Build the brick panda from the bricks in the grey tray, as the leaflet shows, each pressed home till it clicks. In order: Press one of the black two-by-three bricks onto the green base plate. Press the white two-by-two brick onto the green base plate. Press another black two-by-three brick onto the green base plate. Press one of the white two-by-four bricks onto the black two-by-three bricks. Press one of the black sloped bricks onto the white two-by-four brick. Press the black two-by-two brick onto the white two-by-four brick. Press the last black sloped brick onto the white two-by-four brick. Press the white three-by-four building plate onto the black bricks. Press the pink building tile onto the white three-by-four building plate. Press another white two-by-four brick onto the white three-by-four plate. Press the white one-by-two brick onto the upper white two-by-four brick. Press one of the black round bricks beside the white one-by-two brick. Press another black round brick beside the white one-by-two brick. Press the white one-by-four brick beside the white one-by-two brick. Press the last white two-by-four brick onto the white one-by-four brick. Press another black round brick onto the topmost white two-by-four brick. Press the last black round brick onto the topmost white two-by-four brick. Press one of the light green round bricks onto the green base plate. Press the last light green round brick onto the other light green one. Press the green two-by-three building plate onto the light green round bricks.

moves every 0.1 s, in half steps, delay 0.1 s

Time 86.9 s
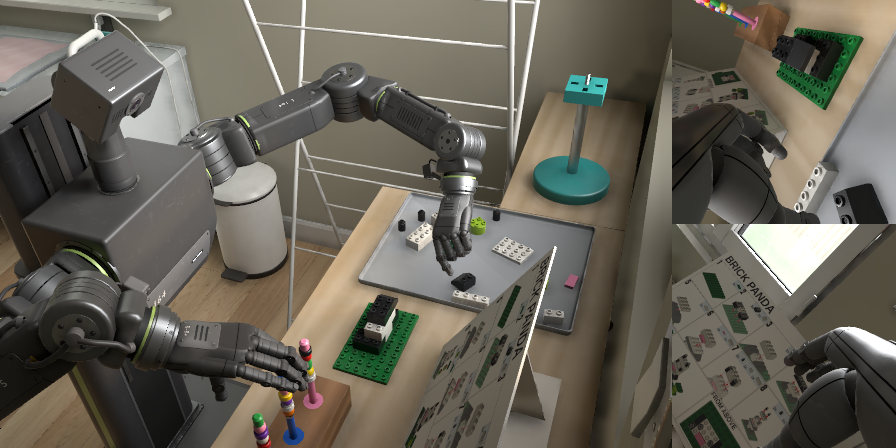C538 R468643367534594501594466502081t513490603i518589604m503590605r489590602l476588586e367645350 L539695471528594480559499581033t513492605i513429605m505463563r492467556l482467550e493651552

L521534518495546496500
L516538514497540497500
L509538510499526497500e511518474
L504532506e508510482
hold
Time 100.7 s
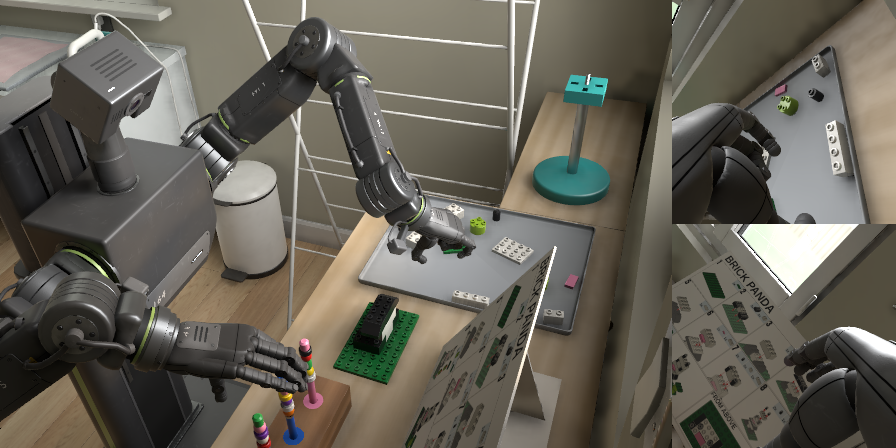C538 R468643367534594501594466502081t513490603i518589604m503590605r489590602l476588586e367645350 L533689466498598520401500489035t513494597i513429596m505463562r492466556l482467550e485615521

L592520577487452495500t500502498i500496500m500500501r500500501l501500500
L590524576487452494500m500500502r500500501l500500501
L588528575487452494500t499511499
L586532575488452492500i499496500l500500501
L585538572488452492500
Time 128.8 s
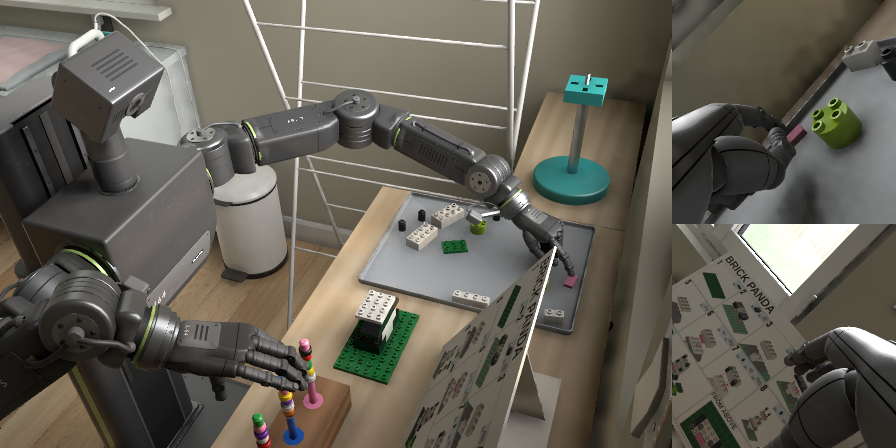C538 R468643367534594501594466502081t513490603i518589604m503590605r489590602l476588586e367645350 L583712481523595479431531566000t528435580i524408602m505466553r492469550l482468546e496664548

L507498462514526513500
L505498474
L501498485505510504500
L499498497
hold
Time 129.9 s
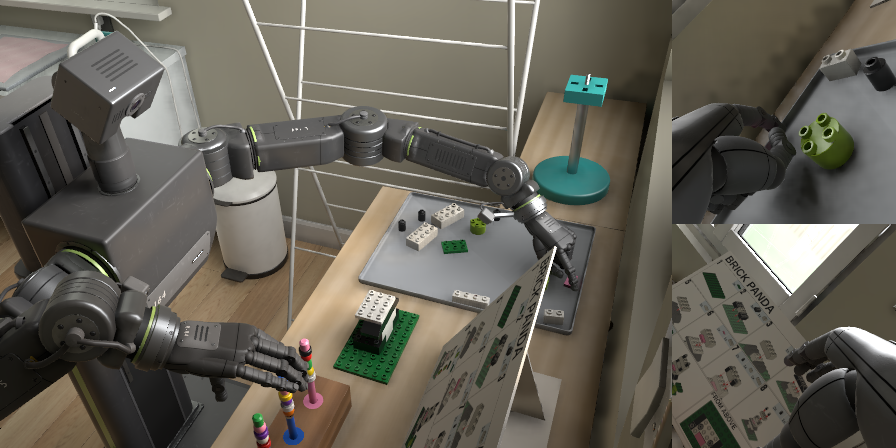C538 R468643367534594501594466502081t513490603i518589604m503590605r489590602l476588586e367646350 L584713476513598484439521576000t528435580i524408602m505466553r492469550l482468546e500667536

L501504504
L501502504
L501500504
L497498508
L493498508
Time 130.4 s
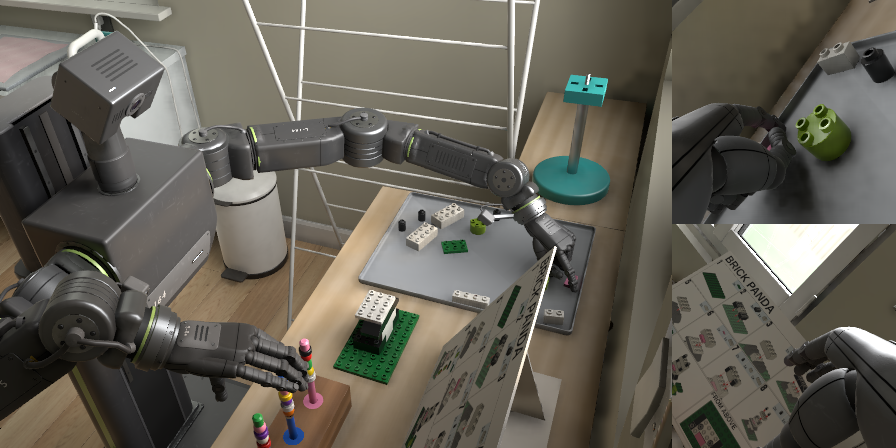C538 R468643367534594501594466502081t513490603i518589604m503590605r489590602l476588586e367645350 L584714477513598484439521576000t528435580i524408602m505466553r492469550l482468546e500668536

L490498511
L488498511e500492513
L492498510
L497498508
L504498508
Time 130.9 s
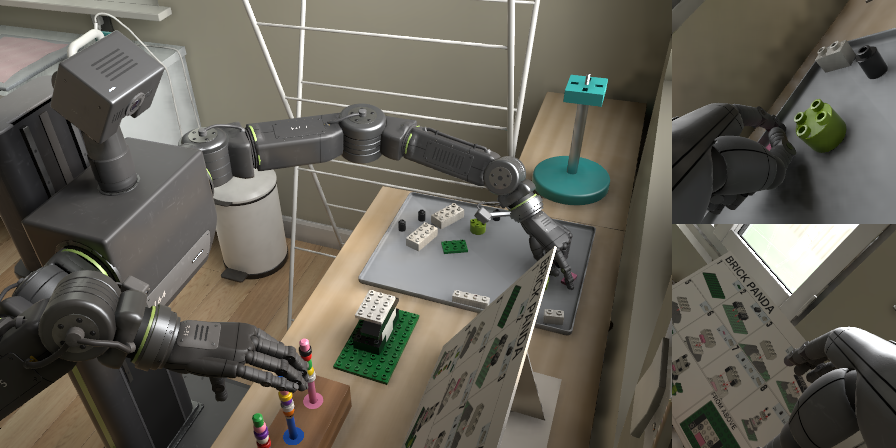C538 R468643367534594501594466502081t513490603i518589604m503590605r489590602l476588586e367645350 L583714479513598484439521576000t528435580i524408602m505466553r492469550l482468546e499667539

L510500508
L513498511
L514498513
L511498512
hold
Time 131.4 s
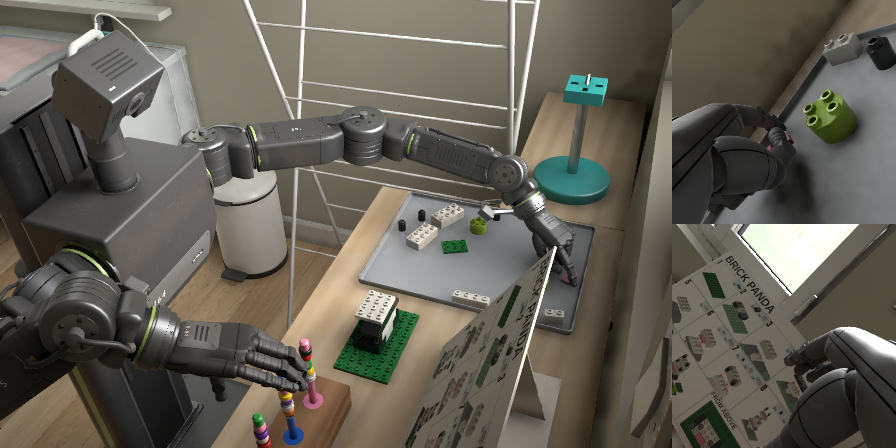C538 R468643367534594501594466502081t513490603i518589604m503590605r489590602l476588586e367645350 L585714481513598484439521576000t528435580i524408602m505466553r492469550l482468546e500668537

hold
hold
L501498509
L504498514
L500500517
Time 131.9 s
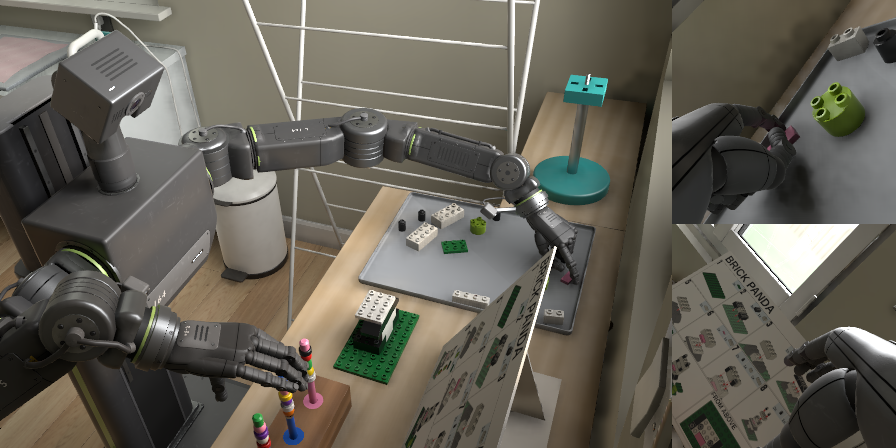C538 R468643367534594501594466502081t513490603i518589604m503590605r489590602l476588586e367645350 L587714482513598484439521576000t528435580i524408602m505466553r492469550l482468546e500668536

L495500515
L488498517
L483498517
L481498519
L479498518
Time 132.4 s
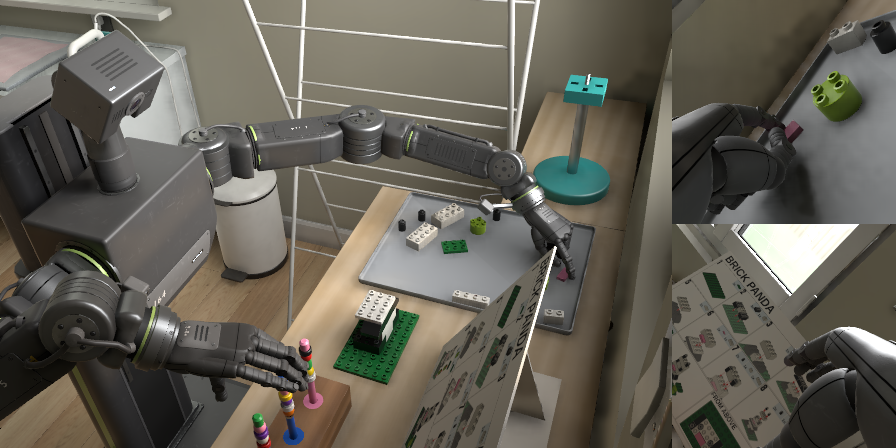C538 R468643367534594501594466502081t513490603i518589604m503590605r489590602l476588586e367645350 L585714486513598484439521576000t528435580i524408602m505466553r492469550l482468546e499668539

L481498519
L483498519
L487496512
L493492508
L497482501
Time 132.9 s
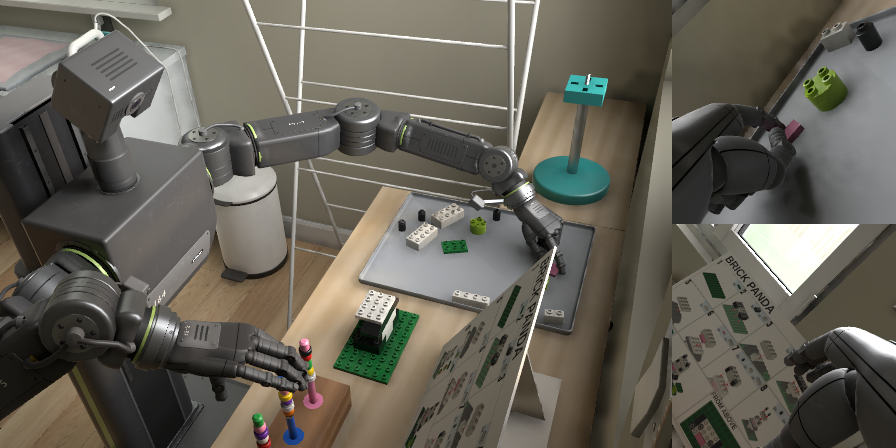C538 R468643367534594501594466502081t513490603i518589604m503590605r489590602l476588586e367645350 L582714489513598484439521576000t528435580i524408602m505466553r492469550l482468546e497667546

L501472498501498503500
L502470488504492506500
L506472477509484510500
L507478468511480512500
L510478465514478513500e515462439
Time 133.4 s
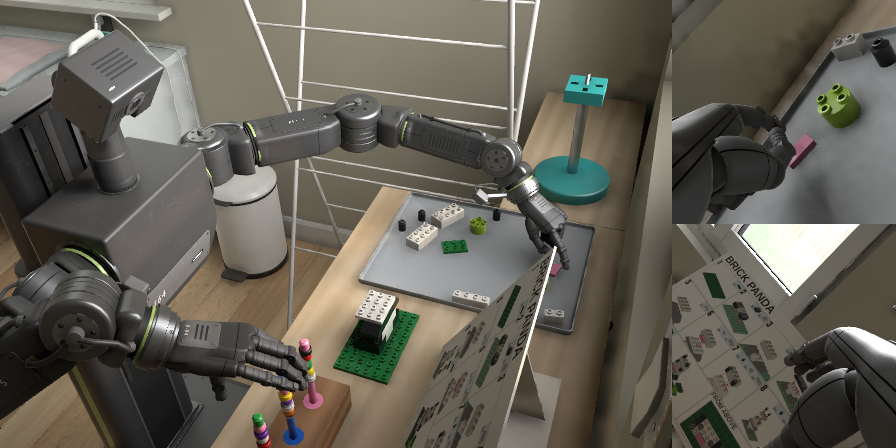C538 R468643367534594501594466502081t513490603i518589604m503590605r489590602l476588586e367645350 L583709487510599487434516573000t528435580i524408602m505466553r492469550l482468546e498664544

L512476460516472516500
L513472458519470517500
L509476467514476513500
hold
hold
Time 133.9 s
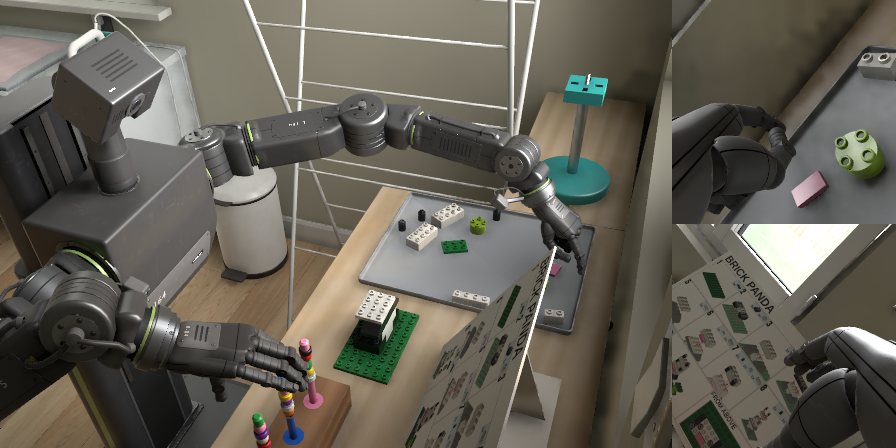C538 R468643367534594501594466502081t513490603i518589604m503590605r489590602l476588586e367645350 L585705479500600499421501561000t528435580i524408602m505466553r492469550l482468546e501657529

hold
hold
hold
Lt500505506i498500501m500500501
L497498501t497523520i494501502m500500503r500499501
Lt493546526i493503502m500500505r500500501l500500501
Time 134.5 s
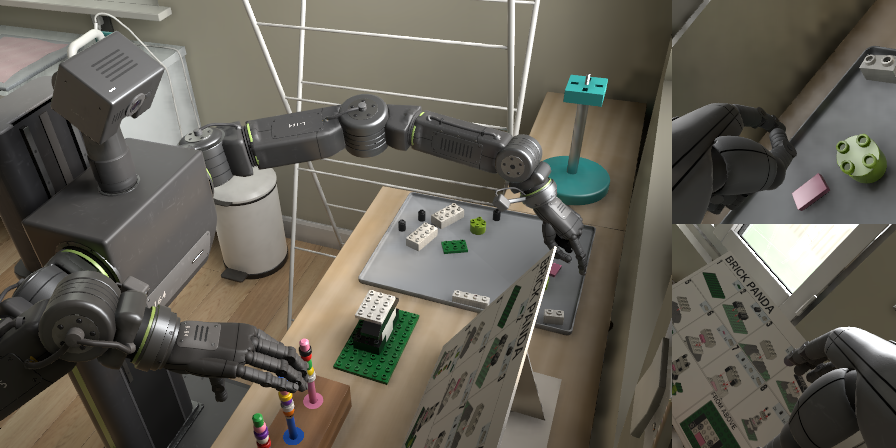C538 R468643367534594501594466502081t513490603i518589604m503590605r489590602l476588586e367646350 L585705479500600500420500560000t528435581i524408602m505466554r492469550l482468546e501656527

Lt486567518i493504502m500498507r500499504
Lt488555507i494503501l500499503
Lt491535498
Lt496515496m500499502r500498503l501499503
Li499500500
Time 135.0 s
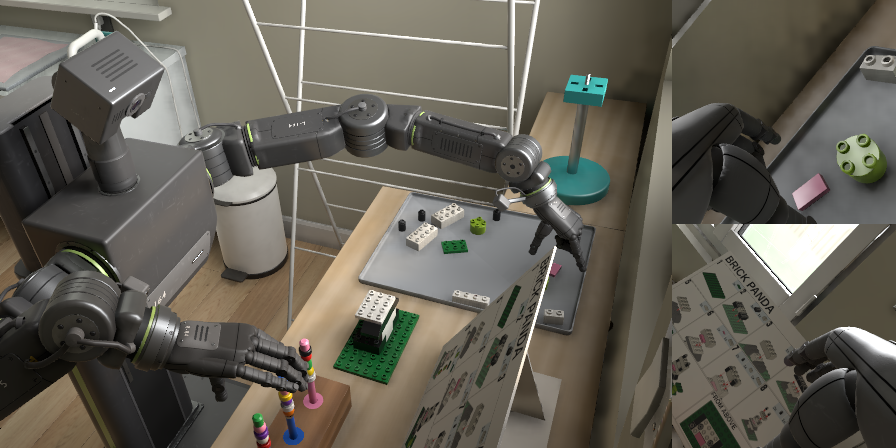C538 R468643367534594501594466502081t513490603i518589604m503590605r489590602l476588586e367646350 L585705479500600500420500560054t514504605i514411604m505464561r492468553l482468549e501656527

L497500501t499496501i499502501
L499504504500502500500t500491499i499508501
L499510504500504500500t500487494i499511496
L499514504t500488489i500512492
L497516503t500489488i501512487
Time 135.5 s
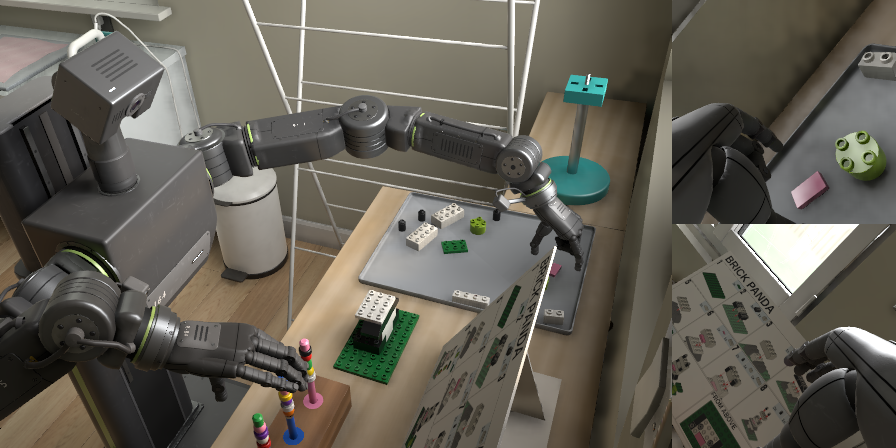C538 R468643367534594501594466502081t513490603i518589604m503590605r489590602l476588586e367646350 L585706479500600500421500561043t513498601i512422603m505464562r492466556l482467550e501657527

L497510501t500491491i501510490
Lt501491495i501510494
Lt501490498i501510498
Lt500495500i500505500
Lt500498500i500505500
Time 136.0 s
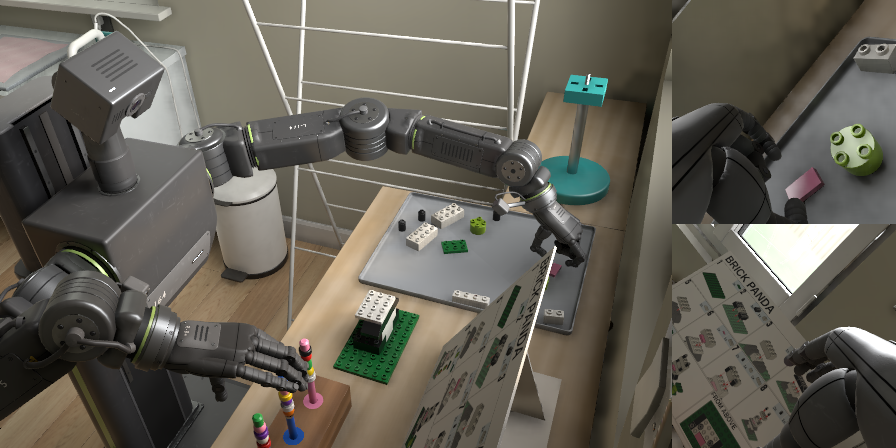C538 R468643367534594501594466502081t513490603i518589604m503590605r489590602l476588586e367646350 L585708479500600500421500562020t514483590i514438591m505464562r492466556l482467550e501658527

hold
hold
Lt500498500i500501500
L497500501t500501500i500501500
L497514501t501500500
L497528501t500499500i500502500
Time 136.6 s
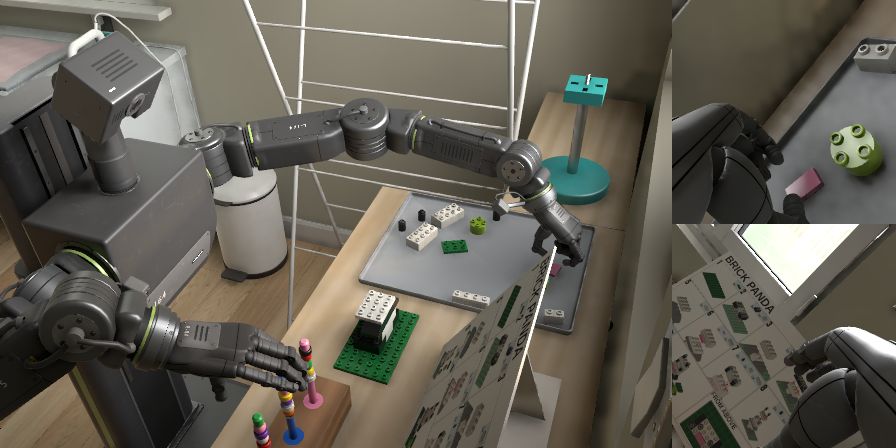C538 R468643367534594501594466502081t513490603i518589604m503590605r489590602l476588586e367646350 L585708479500600500421500562016t513482591i514442591m505464562r492466556l482467550e501658527

L497538501t501494498i501505498m501500499r500500498l500500498
L497536501t500498500i500499500m501500500r500501500l500500499
L497524501t500499500r500501500
Lm500500501r500500501l500500501
hold
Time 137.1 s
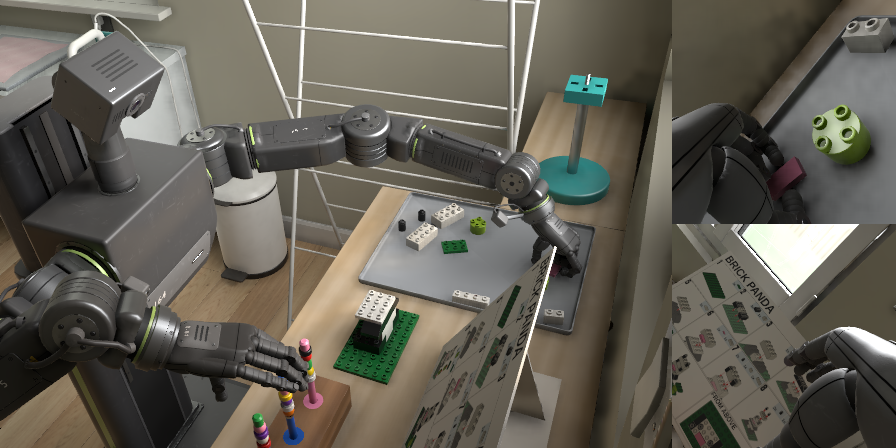C538 R468643367534594501594466502081t513490603i518589604m503590605r489590602l476588586e367646350 L585714479500600500421500562013t514479590i514443591m506464562r492467555l482467549e501662527

hold
hold
Lt500496500i500504501
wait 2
Lt501497500i501505500
hold
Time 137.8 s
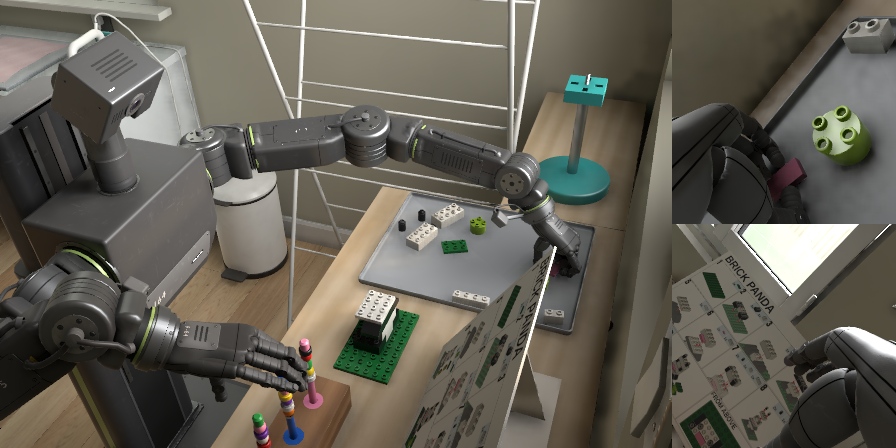C538 R468643367534594501594466502081t513490603i518589604m503590605r489590602l476588586e367646350 L585714479500600500421500562009t514476590i514444591m505464563r492466556l482467550e501662527

Li500505500
Lt500498500i500504501
Lt500501500i500499500
Lt500499499i500502499m500500499r500500499l500500499
Lt500496497i501505497m500500497r500500498l500500498
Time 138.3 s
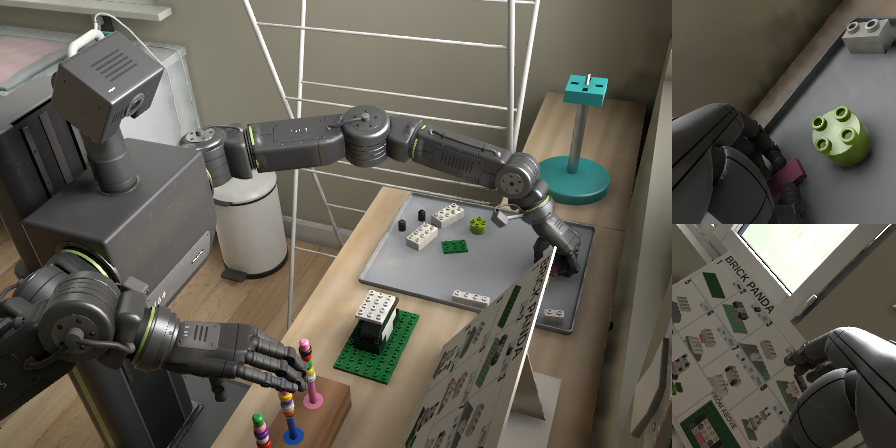C538 R468643367534594501594466502081t513490603i518589604m503590605r489590602l476588586e367646350 L585714479500600500421500562006t515474591i515448591m505464563r492466556l482467550e501662527

Lt500494497i501508497r500500497l501500498
Lt501494498i501507498m500500497l501500498
L497496501t501493498i501507498m500500497r500500498l501500498
L497490501r500500498
L497482501i502508497m500500497r500500498l500500498
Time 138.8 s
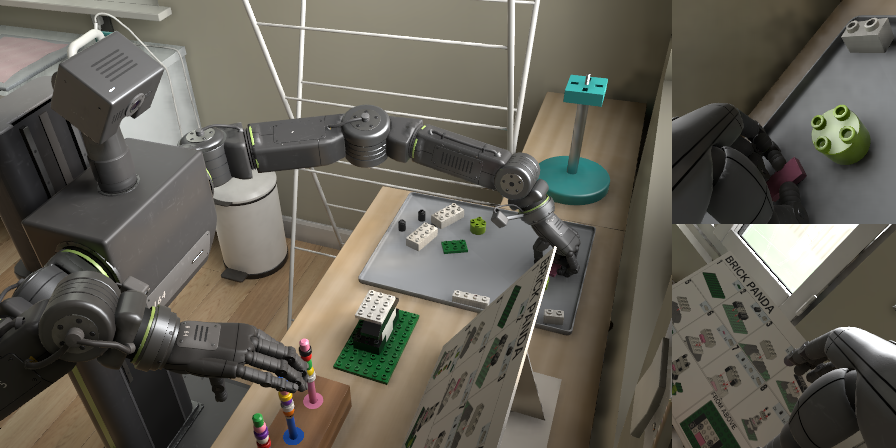C538 R468643367534594501594466502081t513490603i518589604m503590605r489590602l476588586e367646350 L585714479500600500421500562005t515473590i515449591m506464559r492466553l483467547e501662527

L497474501t501492497r500500498l500500498
L497464501
L497452501i501508496m500500498r500500498l500500498
L497452501
L497466501
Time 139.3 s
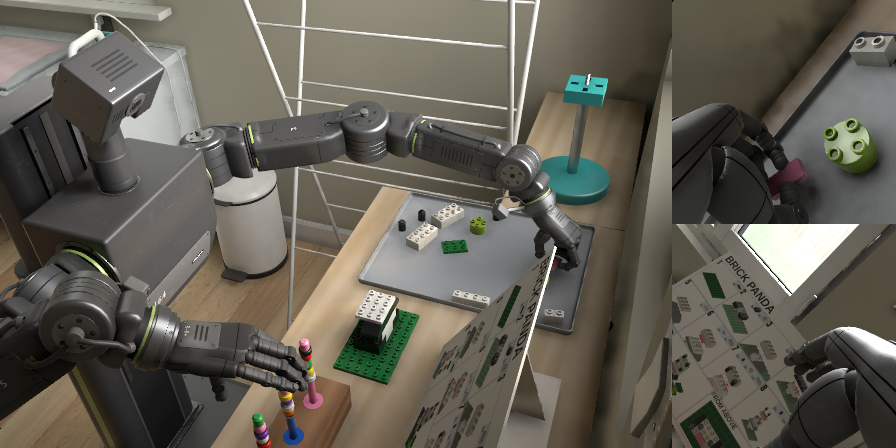C538 R468643367534594501594466502081t513490603i518589604m503590605r489590602l476588586e367646350 L585709479500600500421500562004t515473590i516449591m506464555r492467550l482467545e501659527

L497484501m500499498r500499499l500499499
hold
hold
hold
L494486500r499499499l500499499
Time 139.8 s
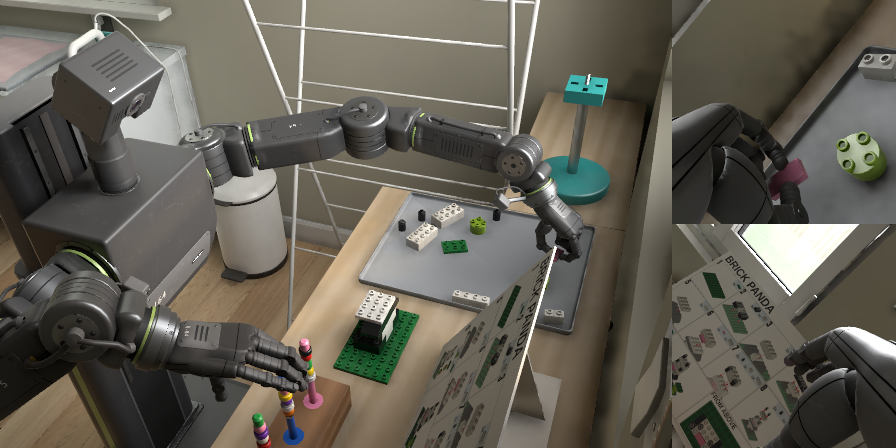C538 R468643367534594501594466502081t513490603i518589604m503590605r489590602l476588586e367646350 L585705479500600500421500562005t515473590i516449591m506463553r492466548l482466543e501657527

L484472497500498500500e496476511
L462454489500496500500
L434446481500492500500
L408446472498492499500
L391452466498490499500
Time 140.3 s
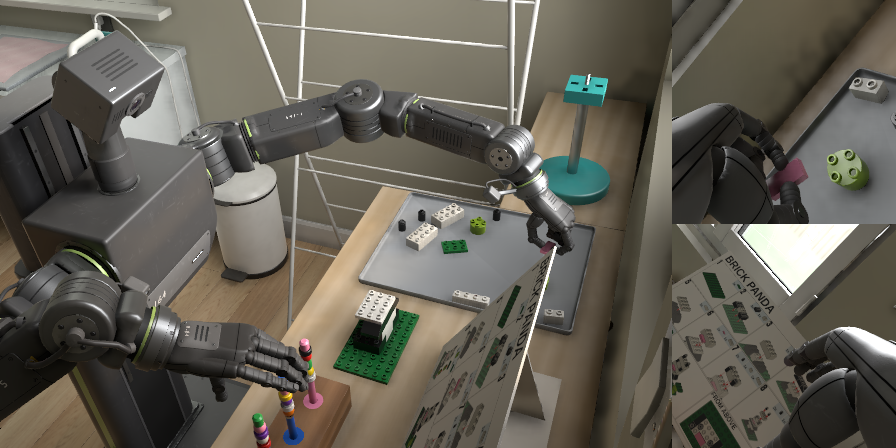C538 R468643367534594501594466502081t513490603i518589604m503590605r489590602l476588586e367645350 L580699477500600500420500560005t515473590i516449591m506463553r491465547l482465543e500651533

L380462460498490499500e471442553
L375470458497488501500e471446541
L373476458497488501500e476452527
L370478459499488502500e478458520
L371482457499490502500e482462509
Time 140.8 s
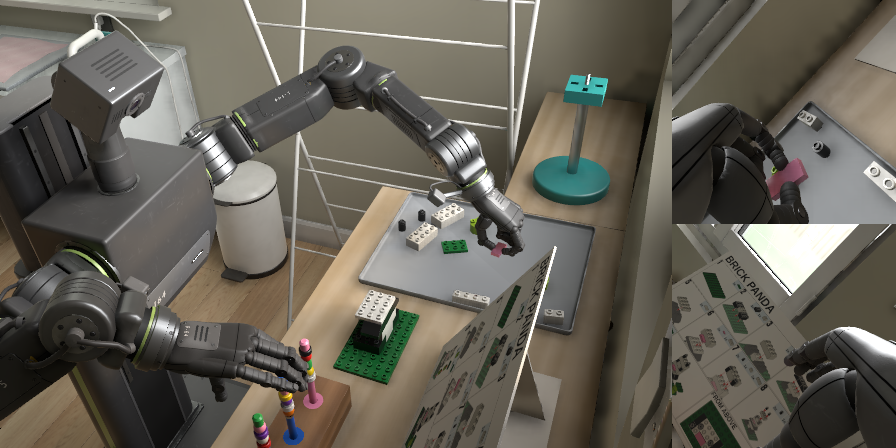C538 R468643367534594501594466502081t513490603i518589604m503590605r489590602l476588586e367645350 L554690468501600499415502553005t515473590i516449591m506463553r491465547l482465543e493639544

L371486457499490502500e485464499
L373490458497490501500
L373492458499488502500
L371496457500488500500
L371498457500490500500e496464458
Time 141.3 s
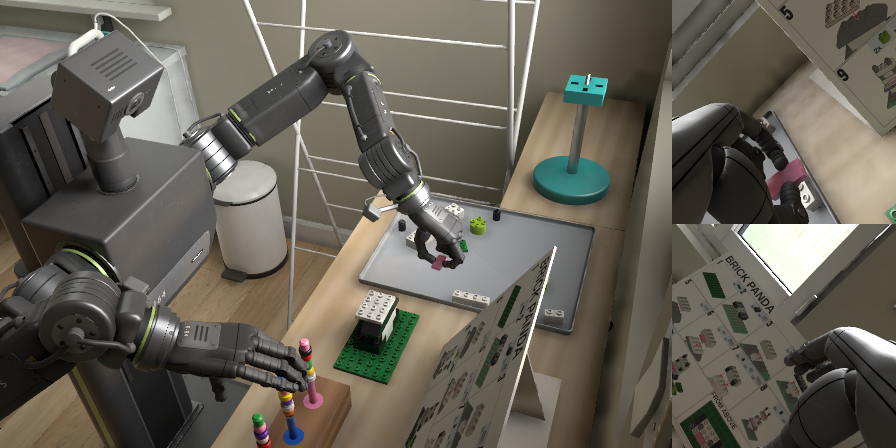C538 R468643367534594501594466502081t513490603i518589604m503590605r489590602l476588586e367645350 L527688459501600498411502545005t515473590i516449591m506463553r491465547l482465543e490632545

L375504458498490499500e497464448
L380508460497490501500e498466440
L397518466499492502500e501474437
L418524474499494502500
L448528484
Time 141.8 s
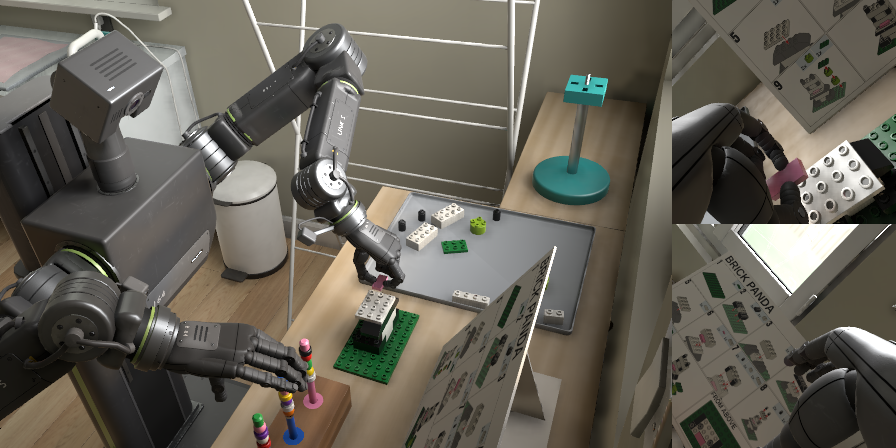C538 R468643367534594501594466502081t513490603i518589604m503590605r489590602l476588586e367645350 L504689451502600497408503539005t515473590i516449591m506463553r491465547l482465543e490624535

L473528493
L490522499t502492497r500499499
L497516501
L499508502
hold
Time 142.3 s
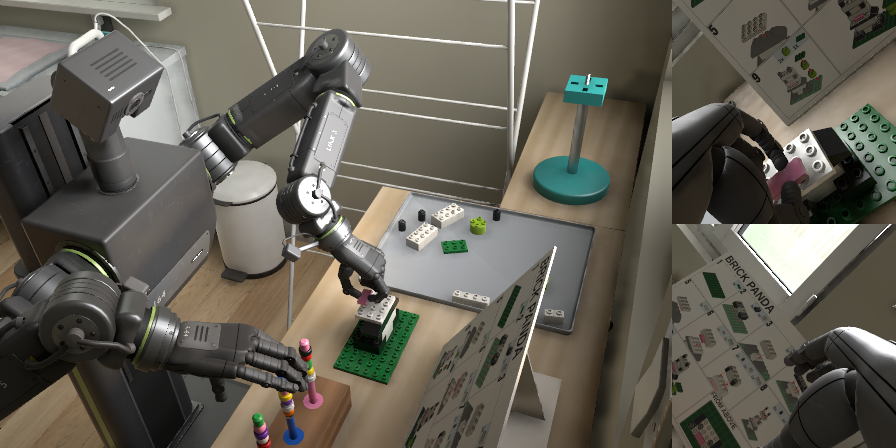C538 R468643367534594501594466502081t513490603i518589604m503590605r489590602l476588586e367645350 L497695449502600497408503538005t516473590i516449591m506463553r491464547l482465542e491625529

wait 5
L501500504
hold
hold
hold
hold
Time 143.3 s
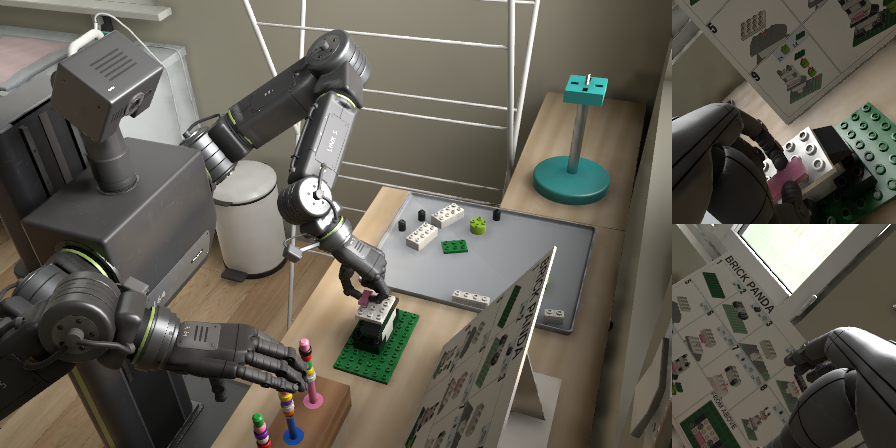C538 R468643367534594501594466502081t513490603i518589604m503590605r489590602l476588586e367645350 L497695449502600497408503538005t516473590i516449591m506463553r491464547l482465542e491625529

L499500502503508503500
L501502503505514504500
L501504503
L501504503501508503500
L499506502
L499506502
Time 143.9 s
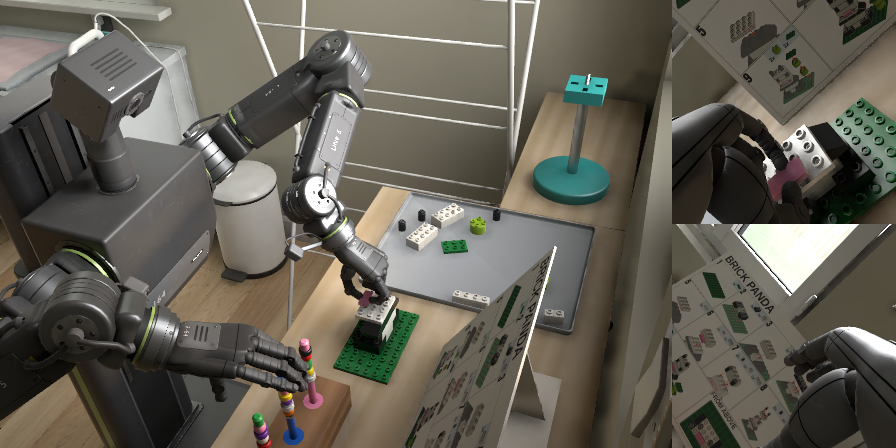C538 R468643367534594501594466502081t513490603i518589604m503590605r489590602l476588586e367645350 L498696449500600499410500544005t516473590i516449591m506463553r491464547l482465542e491626530

hold
L499504502
hold
hold
hold
